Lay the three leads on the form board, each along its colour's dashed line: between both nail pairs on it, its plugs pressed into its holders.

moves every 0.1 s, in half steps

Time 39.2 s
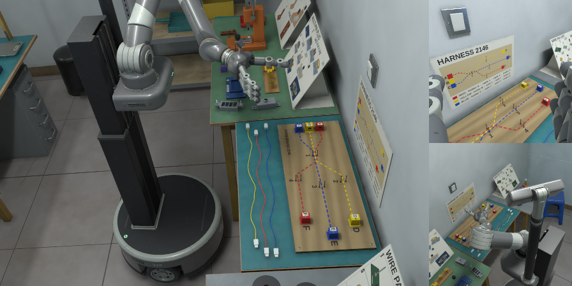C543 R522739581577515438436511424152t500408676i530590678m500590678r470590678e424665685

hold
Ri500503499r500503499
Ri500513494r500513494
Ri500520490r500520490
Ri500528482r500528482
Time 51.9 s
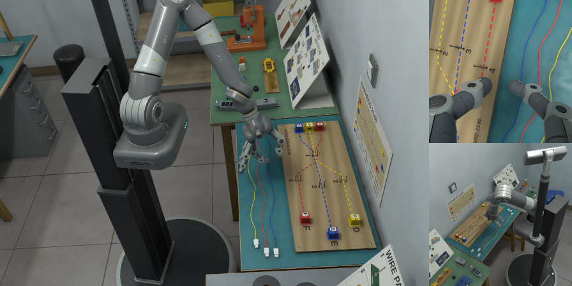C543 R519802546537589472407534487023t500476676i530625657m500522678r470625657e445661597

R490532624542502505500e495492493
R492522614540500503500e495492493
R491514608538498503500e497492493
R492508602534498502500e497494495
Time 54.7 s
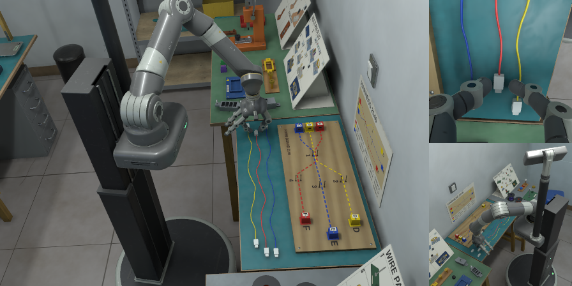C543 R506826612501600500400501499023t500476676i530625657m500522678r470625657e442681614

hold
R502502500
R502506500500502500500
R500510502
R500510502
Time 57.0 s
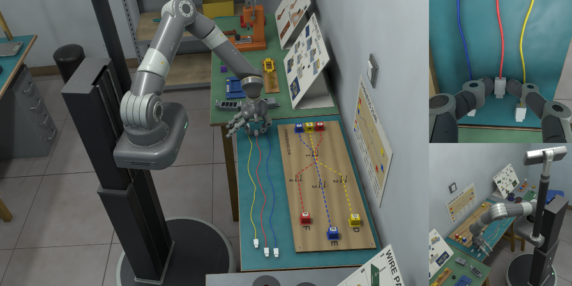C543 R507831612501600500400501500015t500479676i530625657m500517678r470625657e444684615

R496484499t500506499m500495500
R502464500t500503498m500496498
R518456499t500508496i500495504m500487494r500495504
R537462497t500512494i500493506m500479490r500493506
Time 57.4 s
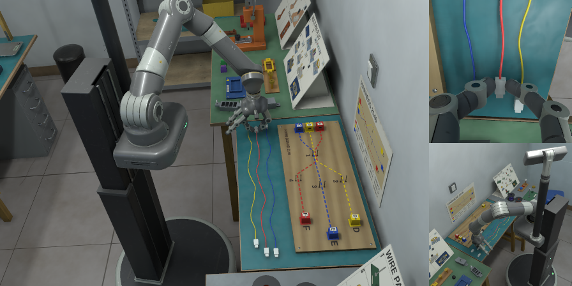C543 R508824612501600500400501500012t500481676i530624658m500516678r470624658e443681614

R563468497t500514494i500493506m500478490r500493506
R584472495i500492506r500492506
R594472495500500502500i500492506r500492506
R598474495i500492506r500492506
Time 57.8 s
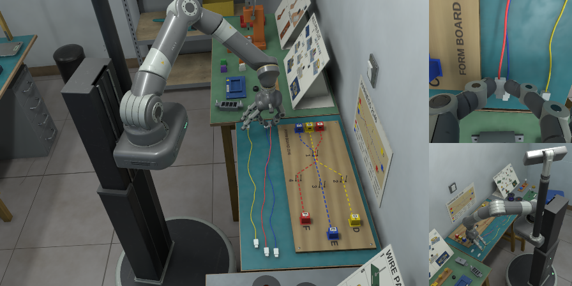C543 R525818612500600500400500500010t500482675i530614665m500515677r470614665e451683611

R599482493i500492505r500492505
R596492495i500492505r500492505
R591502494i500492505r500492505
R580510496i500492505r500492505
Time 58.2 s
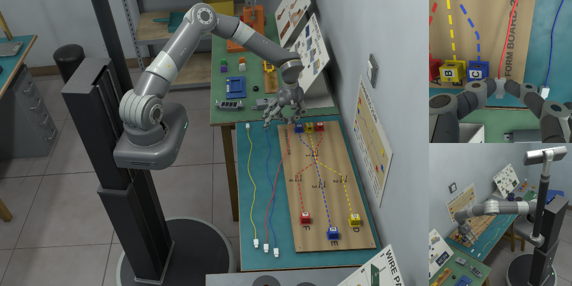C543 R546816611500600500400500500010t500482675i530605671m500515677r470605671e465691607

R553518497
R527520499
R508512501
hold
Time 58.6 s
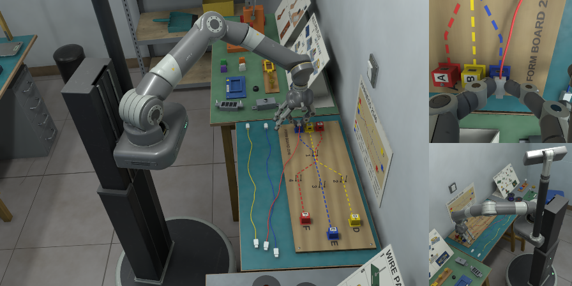C543 R554819611500600500400500500010t500482675i530599675m500515677r470599675e471697605

R500500500
hold
Rt500511496m500482493
Rt500508497m500487495
R498500500502500500500t500506498m500490496
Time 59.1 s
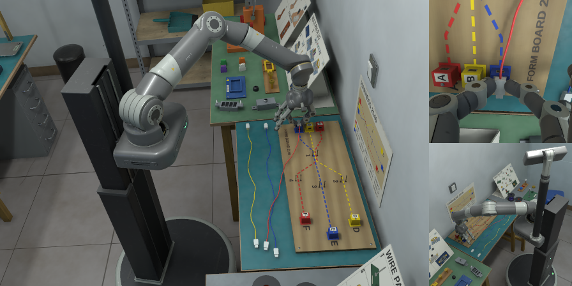C543 R554819611500600500400500500011t500482675i530599675m500515678r470599675e471697606

R498502498513498504500t500504499m500492497
R499502494527498507500t500503499i500501499m500494498r500501499
R502502490533498508500t500503499i500503498m500495498r500503498
R501502492533498508500t500502499i500505497m500496498r500505497
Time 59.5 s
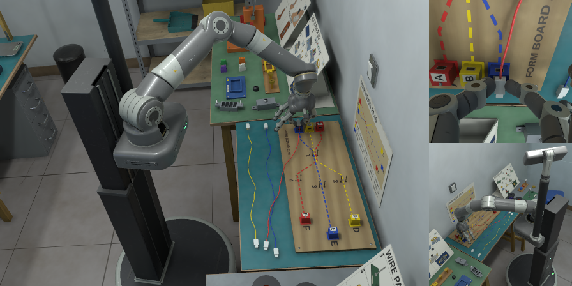C543 R554820610495598519400496498012t500481676i530601674m500516678r470601674e477693598

R501504494535498508500i500507496m500496499r500507496
R501506494535498508500t500501500i500508495m500496499r500508495
R501506492535498508500i500508495m500497499r500508495
R501506494533498508500i500507495r500507495
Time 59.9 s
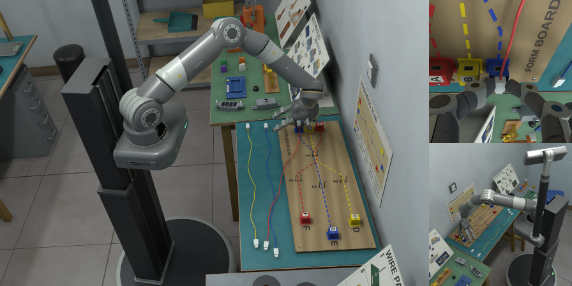C543 R554820609489590542401490495013t500481676i530609669m500517678r470609669e487692585

R500508498521498506500i500506496r500506496
R500508500i500505496r500505496
Ri500504497r500504497
Ri500503498r500503498
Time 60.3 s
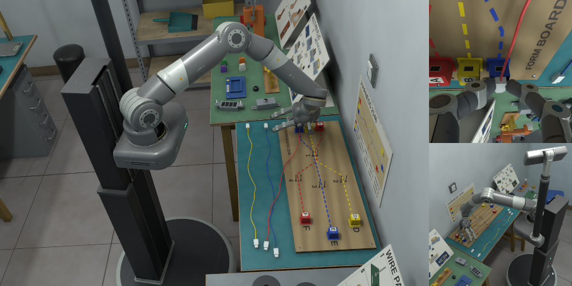C543 R554821609488587548401489494013t500481676i530615664m500517678r470615664e491693579

hold
hold
Ri500501499m500497499r500501499
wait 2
Rt500508497m500483493
Rt500520491i500496503m500466482r500496503
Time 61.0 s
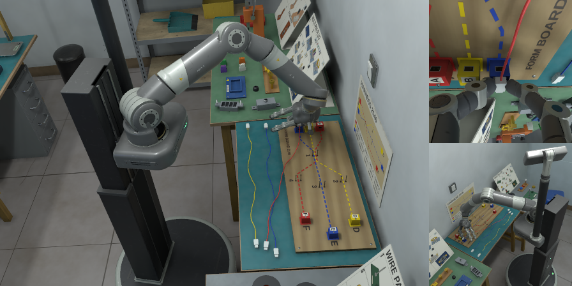C543 R554821609488587548401489494011t500482675i530617663m500516677r470617663e491693579

Rt500532483i500492505m500451468r500492505
R498504500t500534481i500492505m500448464r500492505
R502490498i500492505r500492505
R511478494i500492505r500492505
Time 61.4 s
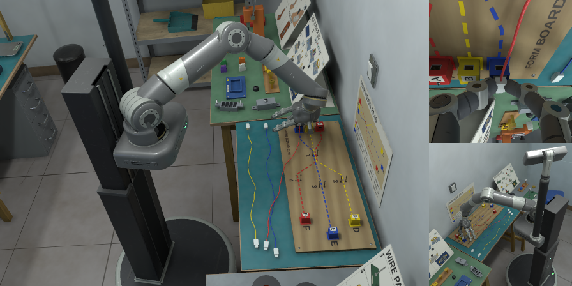C543 R555819609487587548401489494009t500484674i530608669m500515677r470608669e491693579

R533480486496502499500i500492504m500449464r500492504
R551494477494502501500i500492504r500492504
R562502473494502501500i500493504r500493504
R564502471496502501500
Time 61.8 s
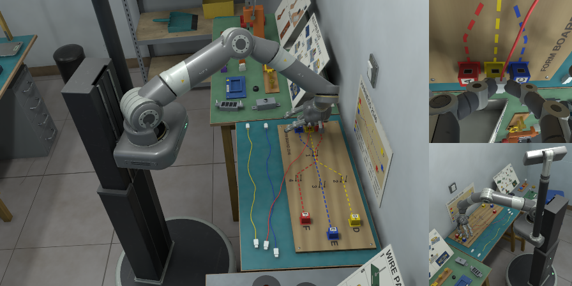C543 R566818604487589545401488496009t500484674i530599674m500515677r470599674e494697576

R562500473496502499500i500495503r500495503
R555504475494502499500
R539518485
R521530496
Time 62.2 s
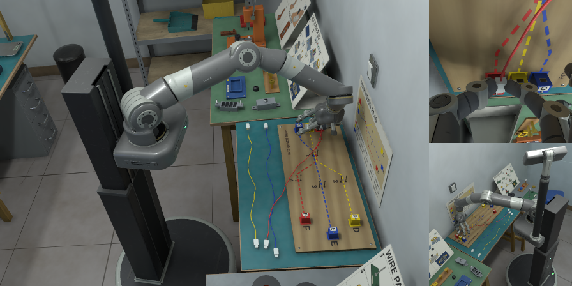C543 R577820600488590542401488497009t500484674i530596676m500515677r470596676e499707571

R508532499
R502528502
R500518502
R500506502
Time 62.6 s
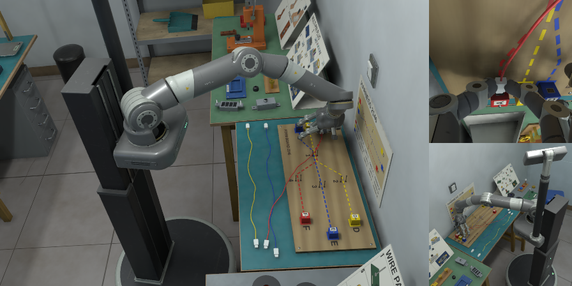C543 R577825600488590542401488497009t500484674i530595676m500515677r470595676e501713570

hold
hold
R498502498505502497500
R496502497509502496500
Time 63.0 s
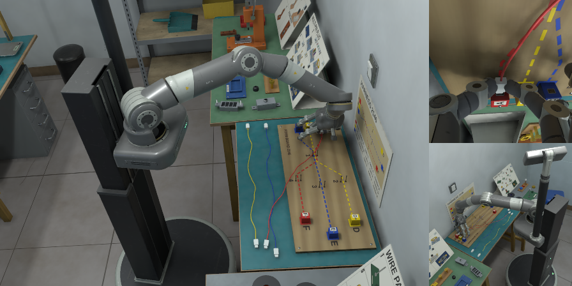C543 R577826600490589544401490498009t500484674i530595676m500515677r470595676e501712570

R498500500
R499498504
R501500508
R501500508
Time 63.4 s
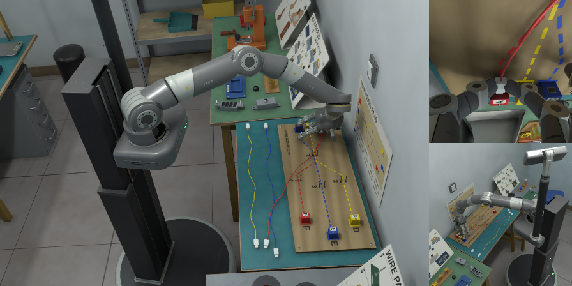C543 R577825601490588546401490497009t500484674i530595676m500515677r470595676e501711570

R501502508
R500504512
R499504514
R499504516
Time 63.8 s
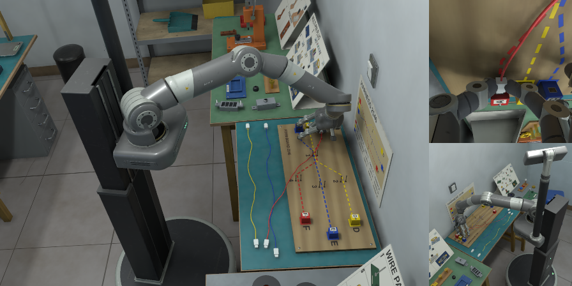C543 R577826601490589546400490498008t500484674i530595676m500516677r470595676e501711570

R499504516t500531483m500448463
hold
R499504518502498500500
hold
hold
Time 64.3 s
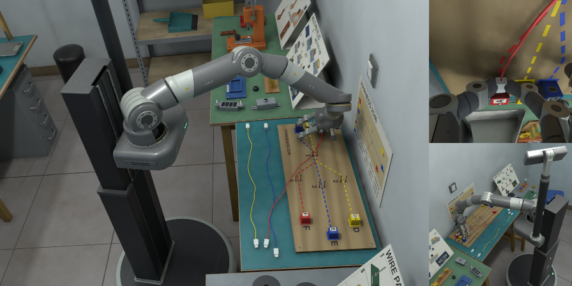C543 R577826602490588546401490497008t500484674i530595676m500516677r470595676e501712570

R499506518
R500506520
R500506522
R499508526
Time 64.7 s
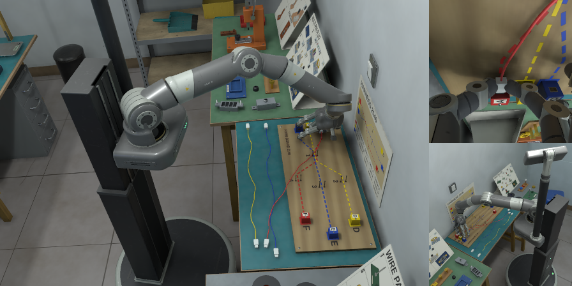C543 R577826602490588546401490497008t500484674i530595676m500516677r470595676e501712570

R499508528t500533481m500450465
R499508530
hold
hold
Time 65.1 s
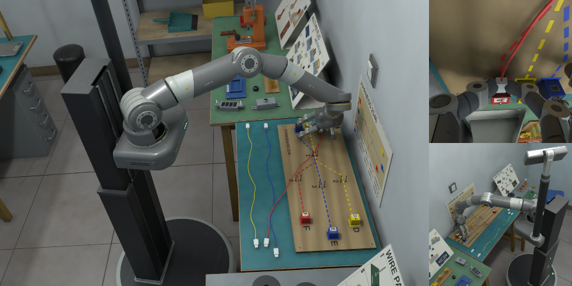C543 R577826603490588546401490497008t500484674i530595676m500516677r470595676e501713570

hold
R497504516t500531483i500499500m500451468r500499500
R499502508t500526487m500457475
R498500500t500524489m500461479
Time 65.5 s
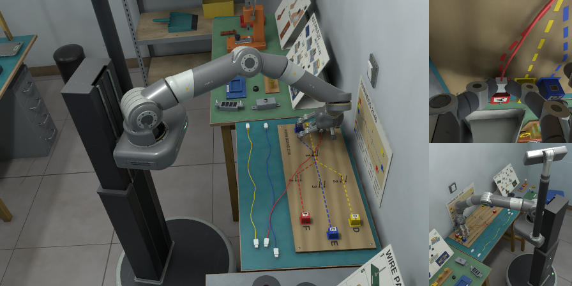C543 R577826603490588546401490497009t500484674i530594676m500516677r470594676e501712570

R497500495t500521490m500464481
R499500496t500521491m500467483
R499500496500502500500t500520491m500468484
R499502496t500519492m500470485
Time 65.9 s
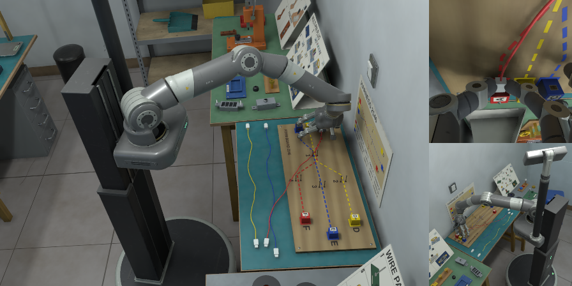C543 R577825603490588546400491497009t500483675i530594676m500516677r470594676e500711570

hold
Rt500514494m500477490
Rt500505498m500492497
Rt500499500m500501500
Rt500498500m500502500
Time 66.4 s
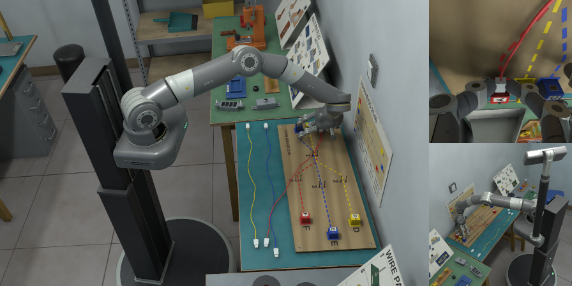C543 R577825602490588546400491497013t500481675i530594676m500517678r470594676e500711570

R498500498t500497500m500503500
R498500498t500496500m500503500
Ri500502499r500502499
Ri500504498r500504498
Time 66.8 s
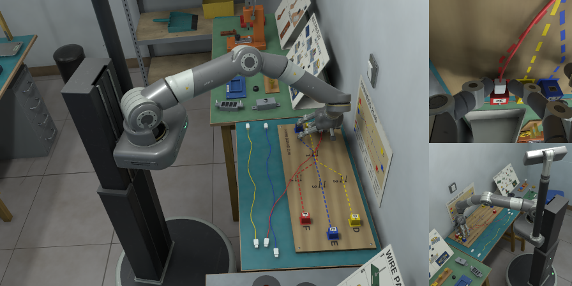C543 R577826602490588546400490497019t500478675i530595676m500520678r470595676e501711570

Rt500498500i500516491m500502500r500516491
Ri500520489r500520489
R500496500t500498500i500517490r500517490
R500478500i500515489r500515489
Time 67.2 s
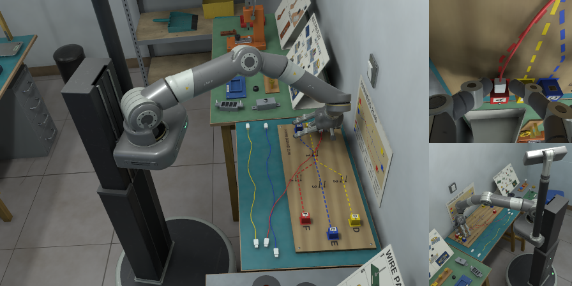C543 R577825602490588546401490497023t500476675i530614665m500522678r470614665e500711570

R497458495i500511492r500511492
R485452479497502493500
R473456459492504486500i500504497r500504497
R462462440491506480500i500501499e454408530
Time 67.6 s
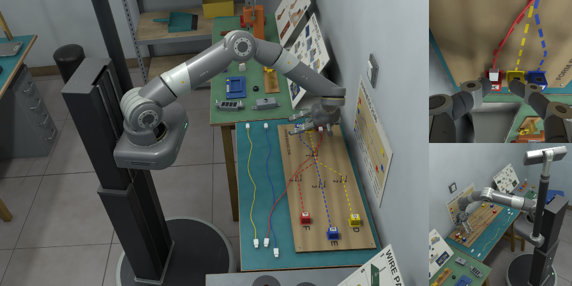C543 R573815596498590544400498500023t500475675i530624658m500522678r470624658e496698572

R458472429490508478500r500501499
R453476422488510476500
R448474417487510473500i500502498
R445474411487510473500
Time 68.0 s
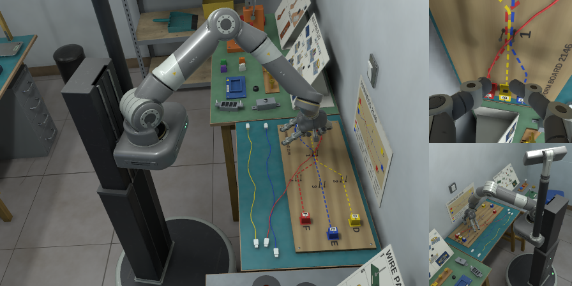C543 R563809578520591536402518507023t500475675i530623659m500522678r470623658e485679576

R443478410488510476500
R443484409489508482500e468450488
R445488409490504486500
R447492409494502489500i500503497
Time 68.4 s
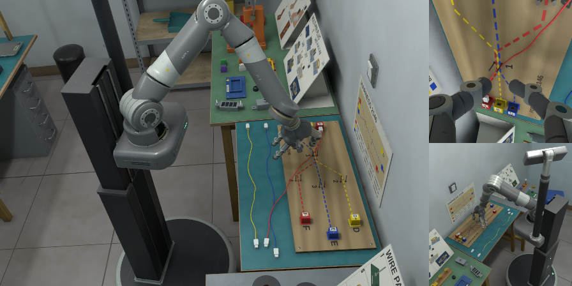C543 R552806558535589528406533510024t500475675i530623659m500522678r470623658e478667572

R448498407499502496500
R450500406
R450502408502500500500e516498458
R449504410
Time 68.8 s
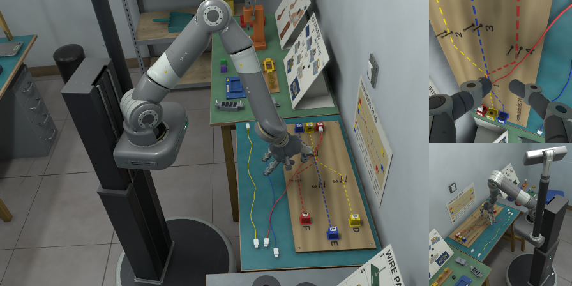C543 R541806537536589529407535511024t500475675i530622659m500522678r470623658e480664563

R450504408502500500500
R450504408502500502500
R450506408499502506500
R452510408494502509500e521514465
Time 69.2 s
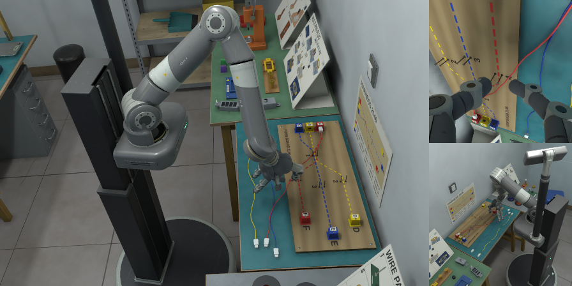C543 R530807516535590528406532512024t500475675i530622659m500522678r470623658e484664552

R451514410492504513500e522520478
R453520412489506518500
R455524411484508521500
R457526411482508523500
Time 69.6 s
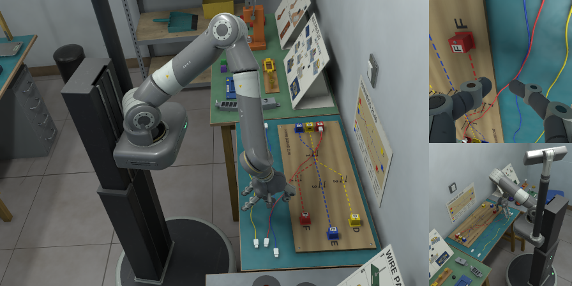C543 R520811496523596518403521514024t500475675i530622659m500522678r470623658e489670547

R455528413481508525500
R457528413479508525500e531552508
R456526417481508525500e533558508
R465530433484508520500
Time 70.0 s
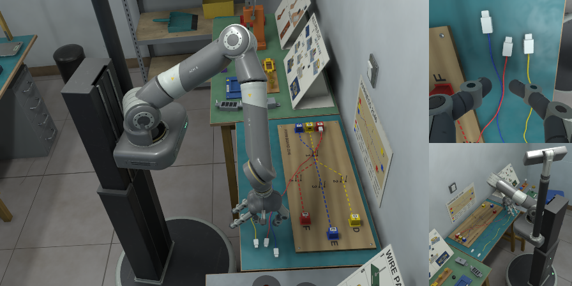C543 R510817477506600504402505517024t500475675i530622659m500522678r470623658e496680547

R476536451487506514500
R487540473492504509500
R496538491
R500528500
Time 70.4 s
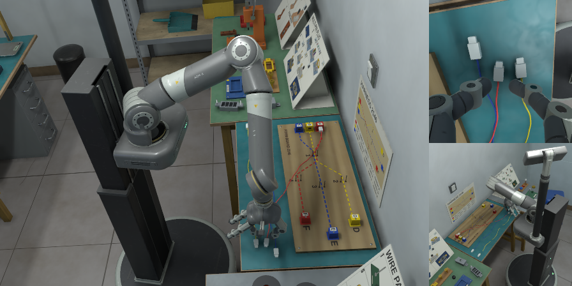C543 R507826472501600500402501520024t500475675i530622659m500522678r470623658e501689545

hold
hold
hold
R500500500
R502502498
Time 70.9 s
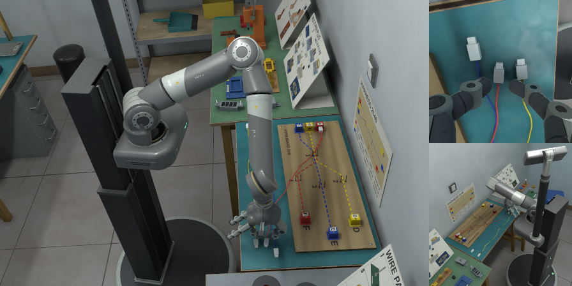C543 R507827472501600500402501520024t500475675i530622659m500522678r470623658e501690545

R507508497
R513514496500502500500
R509514497
R504510499
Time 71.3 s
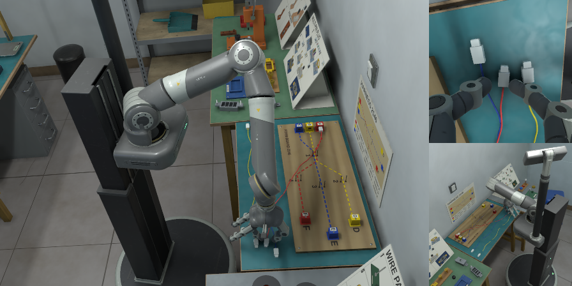C543 R509829471501600500402501521024t500475675i530622659m500522678r470623658e502693544

R509506497
R513502496
R517500497
R517500497
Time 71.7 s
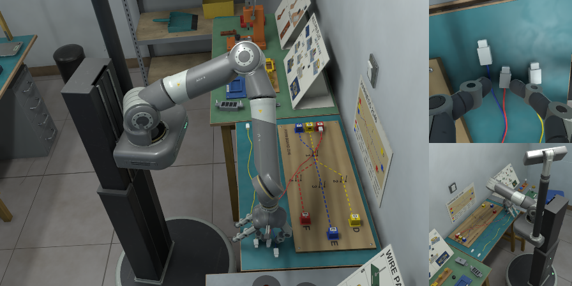C543 R512830471501600500402501521024t500475675i530622659m500523678r470623658e502694543

hold
R500500500
R492498501
R487498502
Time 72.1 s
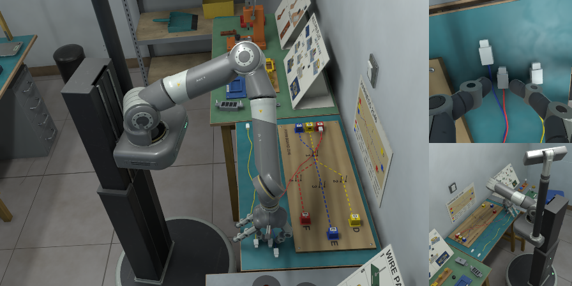C543 R512829471501600500402501521024t500475675i530622659m500523678r470623658e502694543

R491498503
hold
hold
hold
R500502500500496500500
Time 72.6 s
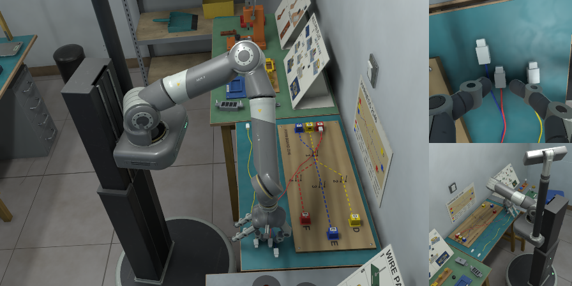C543 R511829471501600500402501521024t500475675i530622659m500523678r470623658e502693544

R500506500500488500500
R500508502500484500500
R500508502500484500500
R500508502500488500500
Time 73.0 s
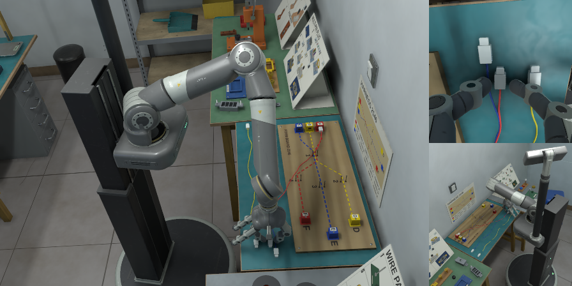C543 R511831471501600500401501510024t500475675i530622659m500522678r470623658e503694543

R500500500500500500500
R500500500500502500500t500500501
hold
R500500500
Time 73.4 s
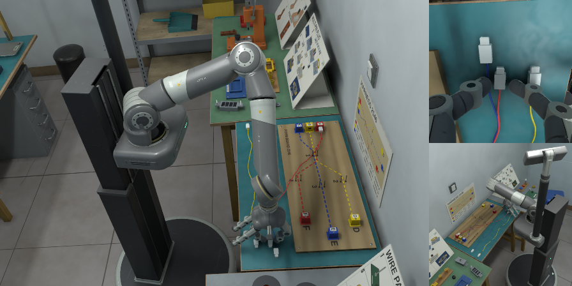C543 R511831471501600500400501509024t500475676i530622659m500522678r470623658e503694543

hold
hold
R500502500500498500500t500502500i500502498m500499500
Rt500505500m500496500
Rt500505500
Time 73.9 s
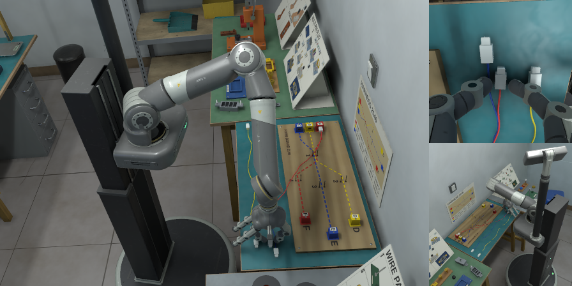C543 R511831471501600500400501509020t500477676i530622660m500520678r470623658e502694543

Rt500506500i500503497m500496500
Rt500506499m500496500
R498500500t500506499m500496500
R498484500t500506499m500495500
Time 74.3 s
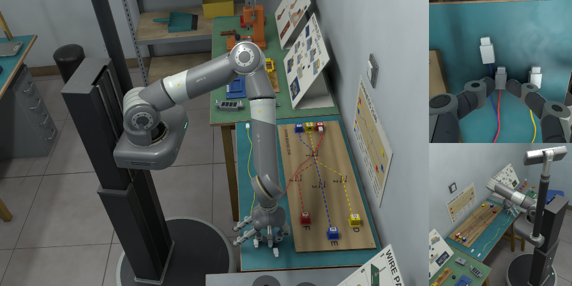C543 R511830471501600500400501508013t500481676i530621660m500517678r470623658e502694543

R496464501t500504499m500496499r500501499
R490450508500498500500t500508497i500501499m500487495r500498501
R483446515498498500500t500513494i500497503m500479490r500494505
R471438525494498497500t500515494i500493505m500477490r500492507
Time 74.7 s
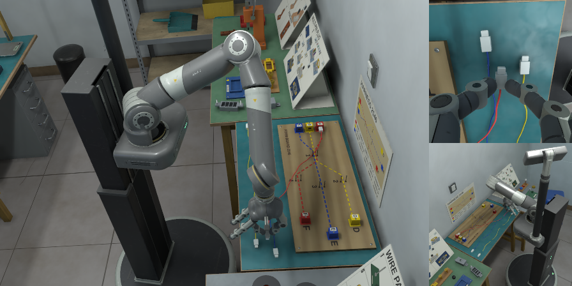C543 R508819474502600498400502507010t500483676i530619662m500516678r470617664e499686547

R459430537493496495500i500492506r500493505
R452424542491496494500i500492506r500494504e444430563
R452422542491498494500i500492505r500495503e435430566
R452422542493498495500i500493505r500493504e426430564
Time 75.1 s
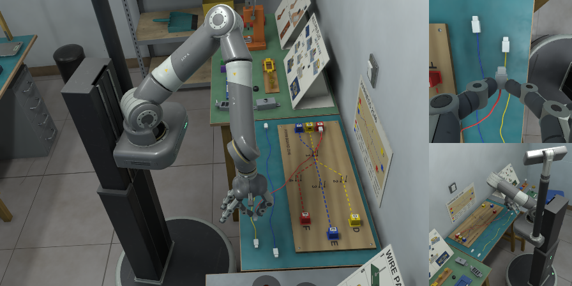C543 R498802483508599492400508505010t500483676i530608670m500516678r470609669e486670560

R454424542493496495500r500493505e416434562
R461428538493496495500i500495503r500492504
R470434533492498497500i500499500r500495503e410444547
R479434529492498497500i500501499r500499500
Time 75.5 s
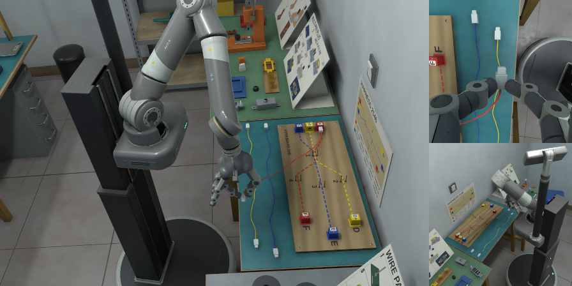C543 R490787491512598487401513502010t500483676i530604672m500516678r470601674e466656571

R491432527492498497500i500499500r500497501
R502428525492500497500i500496502r500497501e431504577
R518422524492500499500e444524587
R533414520490500498500i500495502r500496502
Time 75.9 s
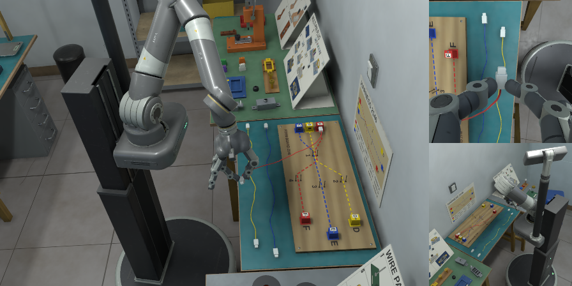C543 R491770496515597481401515500010t500483676i530602673m500516678r470598675e450654587

R542410518490502498500
R546410514490502498500i500496502r500496501
R557416508490502498500i500496502
R569428500492502497500
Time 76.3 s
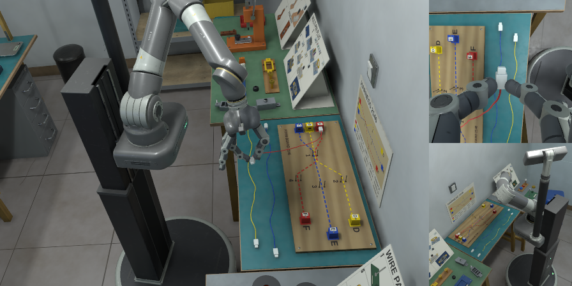C543 R502752499517595474402517501010t500483676i530597676m500516678r470594676e441660598

R575452487495504493500
R578478475497504491500
R563494475499502494500
R544500481499502494500
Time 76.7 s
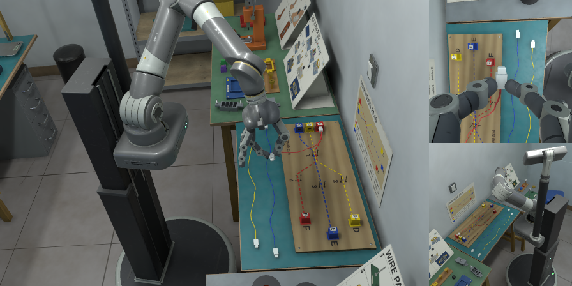C543 R517747495520594473402521503010t500483676i530595676m500516678r470594676e449660595

R522500492
R506498499
R502498500
hold
hold
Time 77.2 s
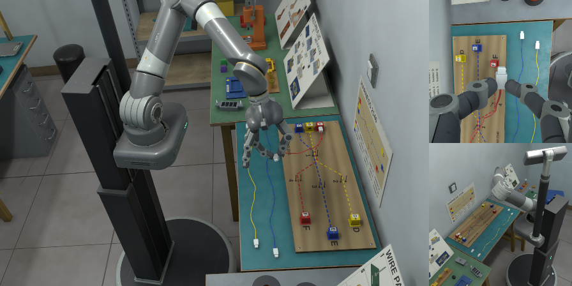C543 R519747494521594472403523503010t500483676i530595676m500516678r470594676e451660594

hold
hold
R501512506
R500522512
R497528516
